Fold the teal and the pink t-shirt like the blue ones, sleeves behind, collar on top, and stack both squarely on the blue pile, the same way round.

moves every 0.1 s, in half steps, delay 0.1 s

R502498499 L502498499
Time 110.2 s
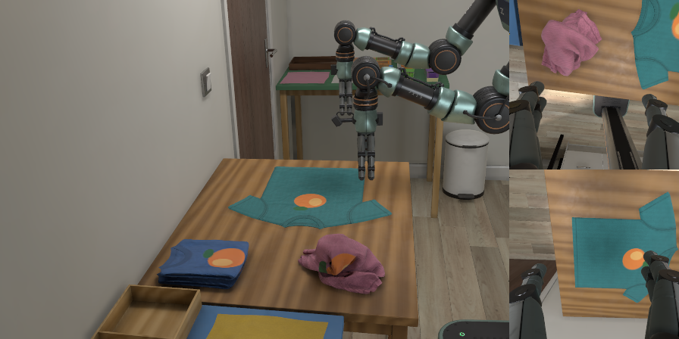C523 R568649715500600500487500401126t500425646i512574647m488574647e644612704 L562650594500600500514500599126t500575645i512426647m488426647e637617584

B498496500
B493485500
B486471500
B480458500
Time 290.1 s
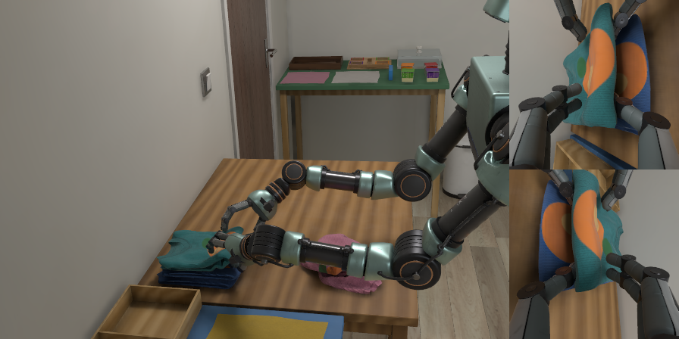C523 R473698597423550460441420513032t500475645i512524647m488524647e598671606 L467697570448550569558580486032t500525646i512476647m488476646e576671508

R526498497499498502500 L523496492
R528500496 L528498492502502499500
R527496494 L528498492
R527496494498498499500 L528498492
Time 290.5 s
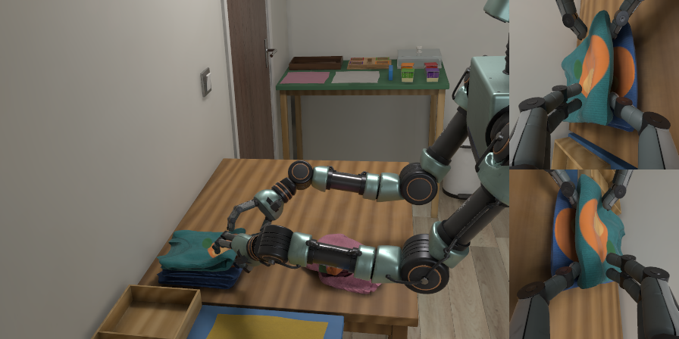C523 R479697597423549459442420513032t500475645i512524647m488524647e602674605 L472697569448550570559580487032t500525646i512476647m488476646e580674507

R527496494 L528496492
R528498496 L528498492500502500500
R529496494 L526496491
R529496494499498502500 L526494491502502501500
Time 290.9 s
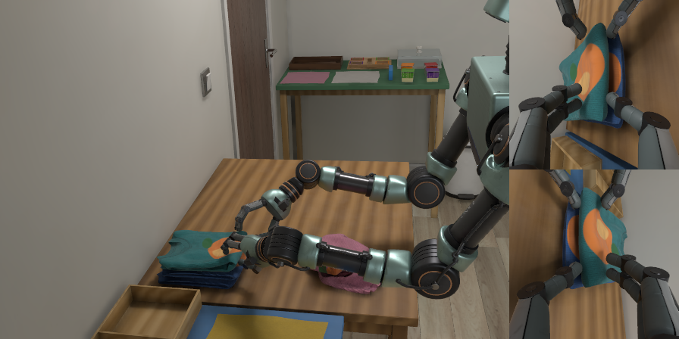C523 R484697596424549458441420513032t500475645i512524647m488524647e607677604 L478697567449549570559580486032t500525646i512476647m488476646e585676506

R527494494 L528494492
R526492495498498499500 L528494492
R526490495 L525492493500502500500
R526488497 L523488492
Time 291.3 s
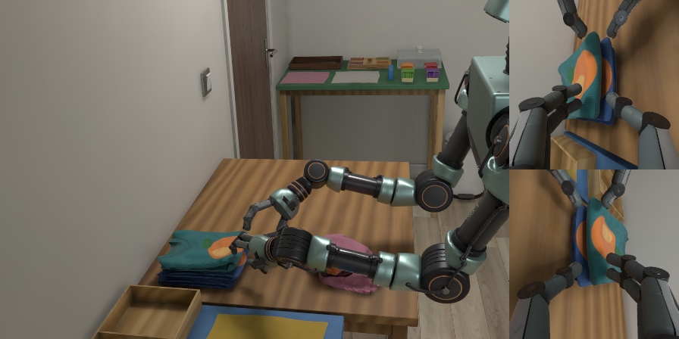C523 R489696594424549457441420513032t500475645i512524647m488524647e612679603 L483696566449549571558580487032t500525646i512476647m488476646e590678505

R524488497499498502500 L523486492502502499500
R522484496 L523484492
R520484496 L521482494
R518484497 L516484494
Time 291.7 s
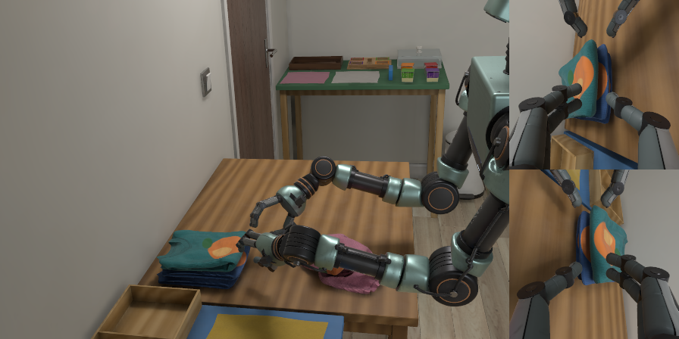C523 R494694594424548456442420513032t500475645i512524647m488524647e615680603 L487694564450548572559580487032t500525646i512476647m488476646e593680505

R515486498498500499500 L512484495
R511488499 L509490497500502500500
L507492498
hold
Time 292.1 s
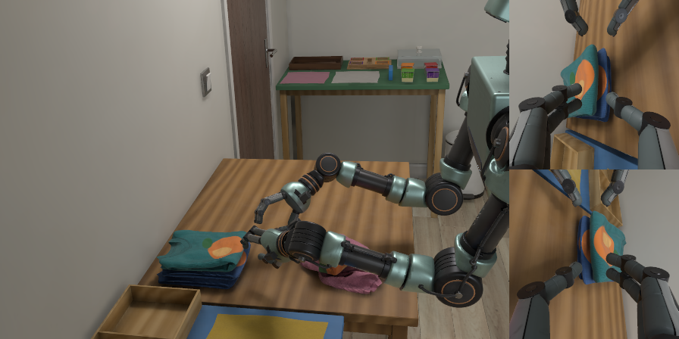C523 R496691594424548456441420513032t500475645i512524647m488524647e617681603 L489691564451548572558580486032t500525646i512476647m488476646e594680504

hold
hold
R502494499 L502496501
R502486499e498488501 L502486501e498488499
R502472499e498472501 L502472499e498472499
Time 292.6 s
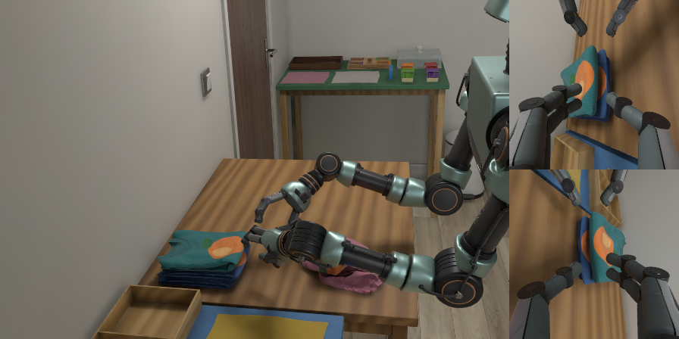C523 R496691594424548456441420513032t500475645i512524647m488524647e617680603 L490691564451548572559580486032t500525646i512476647m488476646e594679505

R502458501e497458503 L502458499e498460499
R502448501e497454503 L502448499e498456499
R502444499e495454503 L502442501e496454501
R502448499e496454501 L500448500e496454501
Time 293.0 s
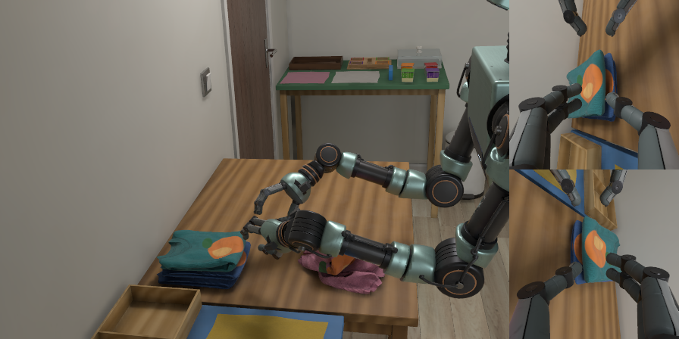C523 R496682594424548456441420513032t500475645i512524647m488524647e616671603 L490682563451548572558580486032t500525646i512476647m488476646e594671505

R502454499e498454501 L500454500e498456499
R502456499e498456501 L502456499e498456499
R502456499e497456503 L502454499e500456500
R502454501e497454503 L502454499e500456500
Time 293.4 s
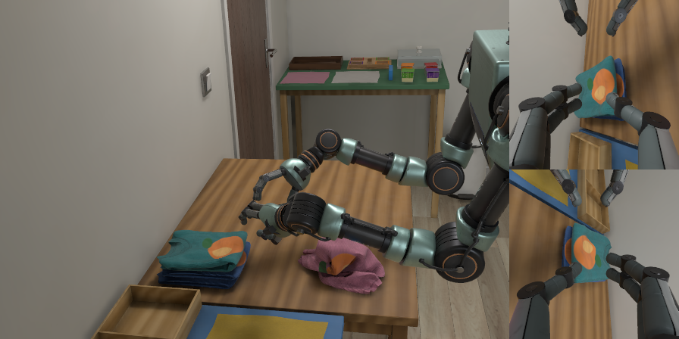C523 R496672594424548456441420513032t500475645i512524647m488524647e616662603 L490672563451548572558580486032t500525646i512476647m488476646e594661505

R502454501e497456503 L502454501e498456499
R502456499e498456501 L502458501e498458499
R502456499e498456501 L502458501e498456499
R502454499e498454501 L502454499e498456499
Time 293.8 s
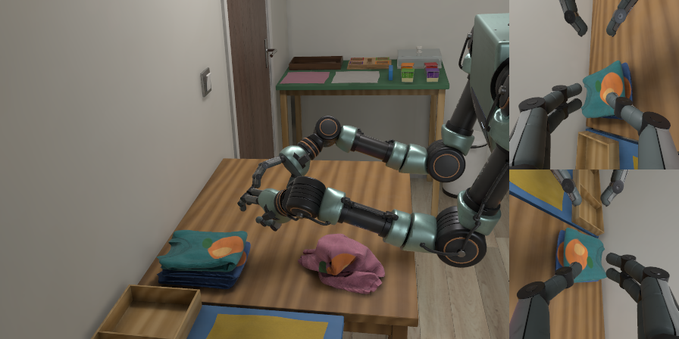C523 R496663594424548456441420513032t500475645i512524647m488524647e616653603 L490663564451548572559580486032t500525646i512476647m488476646e594652505

R502454499e497456503 L502454499e498456499
R502460499e498456501 L502460499e499456498
R502474501e499462502 L502474499e501462498
R502488501
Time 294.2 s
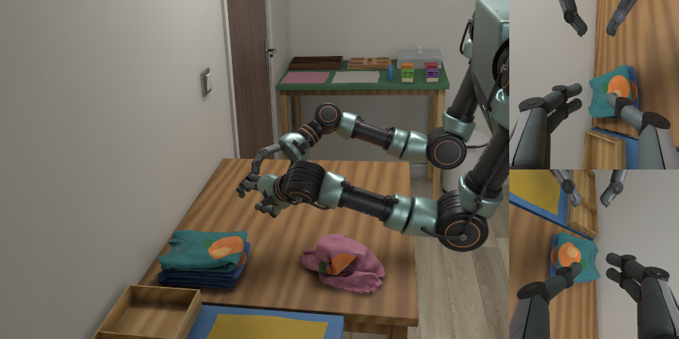C523 R496655594424548456441420513032t500475645i512524647m488524647e617644603 L490655564451548572558580486032t500525646i512476647m488476646e594644504

hold
hold
hold
hold
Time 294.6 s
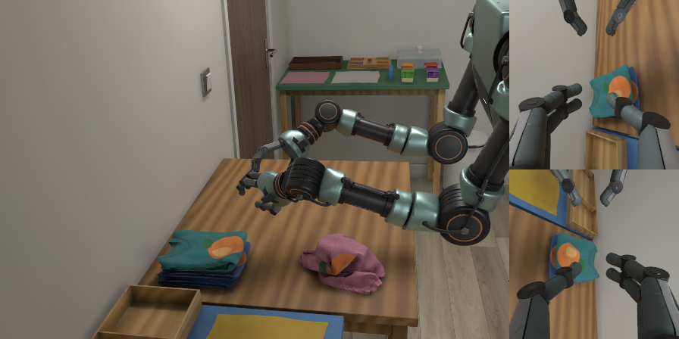C523 R496654594424548456441420513032t500475645i512524647m488524647e617644603 L490654563451548572559580486032t500525646i512476647m488476646e594643504

R504496501501502496500 L502496494499496498500
R507496506500504492500 L502496488498492493500
R509496511500506487500 L504496480495488488500
R512498514499510483500 L505496476494486486500
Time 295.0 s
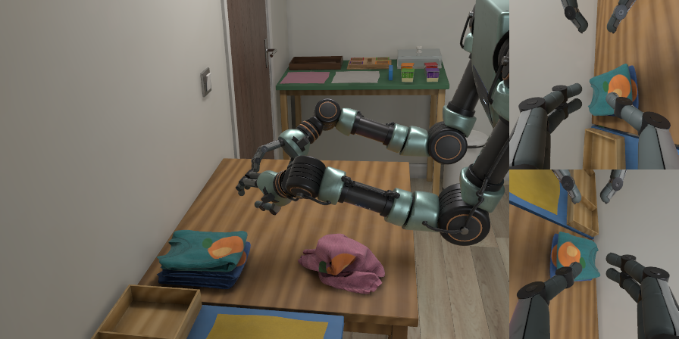C523 R497654595425551457439422514032t500475645i512524647m488524647e616644603 L490654562450551570562578488032t500525646i512476647m488476646e595643504

R516498517499512481500 L506498473493484483500
R518498518500512479500 L505498468491482481500
R520500518500512479500 L505500468491482481500
R518500518500512479500 L507500469491482481500
